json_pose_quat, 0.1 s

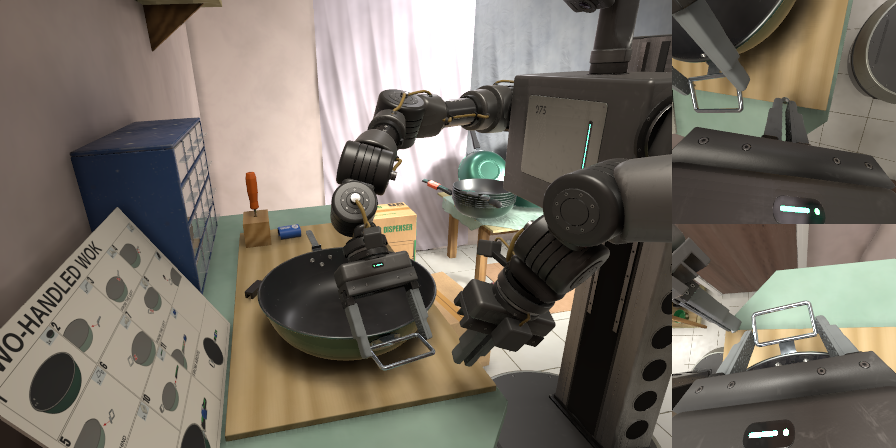R 547 258 102, -13 66 -74, 98 19 0, 85. L 451 282 77, 33 -33 -89, -92 10 -38, 7. Base. Camera 701 727 475, -15 -92 -36, -98 18 -5
{"right": {"position": [0.547, 0.258, 0.102], "rotation": [0.278, -0.593, -0.720, -0.230], "gripper": 0.085}, "left": {"position": [0.451, 0.282, 0.077], "rotation": [0.020, -0.629, 0.740, -0.237], "gripper": 0.007}, "base": [0.000, 0.000, 0.000]}

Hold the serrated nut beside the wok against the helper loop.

{"right": {"rotation": [0.278, -0.593, -0.720, -0.231], "gripper": 0.075}, "left": {"position": [0.468, 0.286, 0.072], "rotation": [-0.032, -0.639, 0.709, -0.297], "gripper": 0.000}}
